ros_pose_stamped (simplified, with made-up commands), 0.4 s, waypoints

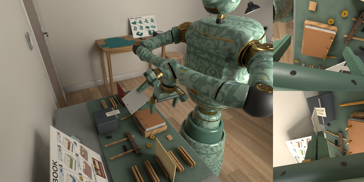R 473 -89 194, 85 0 -53, -53 0 -85, 1. L 442 111 206, 0 -18 -98, 100 -1 0, 110. Base. Camera 799 627 699, -33 -77 -54, -91 41 -2
right_pose: {position: {x: 0.4727, y: -0.0885, z: 0.1940}, orientation: {x: -0.620, y: 0.616, z: -0.344, w: 0.344}}
right_gripper: {position: 0.0009}
left_pose: {position: {x: 0.4420, y: 0.1111, z: 0.2055}, orientation: {x: 0.707, y: 0.702, z: -0.061, w: 0.064}}
left_gripper: {position: 0.1097}
base: {forward: 0.0000, left: 0.0000, turn_left: 0.000}

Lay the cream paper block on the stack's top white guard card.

right_pose: {position: {x: 0.4221, y: -0.0440, z: 0.1242}, orientation: {x: -0.539, y: 0.541, z: -0.460, w: 0.454}}
right_gripper: {position: 0.0000}
left_pose: {position: {x: 0.4418, y: 0.1105, z: 0.2055}, orientation: {x: 0.707, y: 0.702, z: -0.059, w: 0.064}}
left_gripper: {position: 0.1100}
base: {forward: 0.0000, left: 0.0001, turn_left: 0.000}
